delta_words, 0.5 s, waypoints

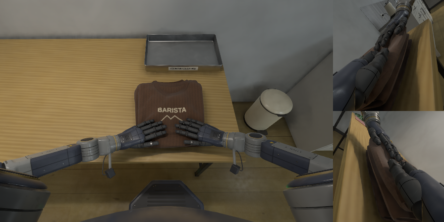R 116 676 238, -43 88 17, -82 -47 33, 30, tips 56 104 74, 27 143 97, 4 154 102, -18 144 97, -40 123 85. L -81 677 231, 42 89 20, -81 46 -37, 30, tips 55 -104 74, 27 -143 97, 4 -154 102, -18 -147 96, -40 -123 85. Base. Head 0 60. Camera 1483, 0 87 50, 100 0 0

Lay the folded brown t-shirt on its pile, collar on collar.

R down 15 tipaway 0 close 1i500500500r500500501 L down 16 close 1i500500500m500500500r500500500l500500500 B500500500 E500500
